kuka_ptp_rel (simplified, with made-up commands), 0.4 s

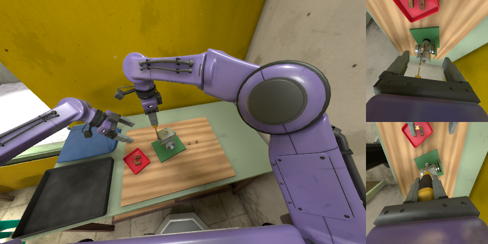R joints 139 -15 46 65 6 -91 149, 489 95 274, 0 0 -100, 95 30 0, 30. L joints 105 73 76 109 -34 -74 -34, 487 211 199, 9 -64 -77, 99 14 0, 85. Torso joints 687. Base. Camera 129 -5 642, 67 -4 -74, -7 -100 0

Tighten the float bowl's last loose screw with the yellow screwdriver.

R: PTP_REL {A1 -0.70, A2 0.67, A3 1.07, A4 0.04, A5 -1.45, A6 -0.31, A7 3.64}
R: GRIP(0.0)
L: PTP_REL {A1 -0.03, A2 -0.06, A3 -0.02, A4 -0.04, A5 -0.03, A6 0.05, A7 -0.01}
